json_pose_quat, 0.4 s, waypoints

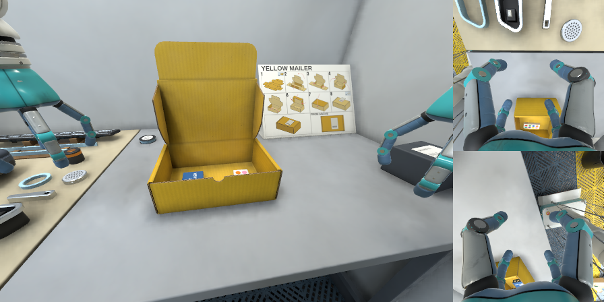R 346 -290 949, 0 1 -100, -55 83 0, 88, tips 0 -51 123, 51 0 123, 0 51 123, -50 0 123. L 404 300 954, 0 -1 -100, 58 81 -1, 91, tips 0 52 123, 52 0 123, 0 -52 123, -52 0 123. Base. Head 0 29. Camera 167 0 1084, 88 0 -48, 0 -100 0
{"right": {"position": [0.346, -0.290, 0.949], "rotation": [0.002, -0.288, 0.958, 0.003], "gripper": 0.088, "thumb": [0.000, -0.051, 0.123], "index": [0.051, 0.000, 0.123], "middle": [0.000, 0.051, 0.123], "ring": [-0.050, 0.000, 0.123]}, "left": {"position": [0.404, 0.300, 0.954], "rotation": [0.003, 0.306, 0.952, -0.004], "gripper": 0.091, "thumb": [0.000, 0.052, 0.123], "index": [0.052, 0.000, 0.123], "middle": [0.000, -0.052, 0.123], "ring": [-0.052, 0.000, 0.123]}, "base": [0.000, 0.000, 0.000], "head": [0.001, 0.500]}

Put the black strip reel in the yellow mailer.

{"right": {"gripper": 0.089, "index": [0.052, 0.000, 0.123], "ring": [-0.051, 0.000, 0.123]}, "left": {"position": [0.501, 0.300, 0.957], "rotation": [0.089, 0.418, 0.900, 0.084], "gripper": 0.100, "thumb": [0.000, 0.056, 0.123], "index": [0.056, 0.000, 0.123], "middle": [0.000, -0.057, 0.123], "ring": [-0.057, 0.000, 0.123]}, "base": [-0.001, 0.000, -0.003], "head": [-0.001, 0.500]}
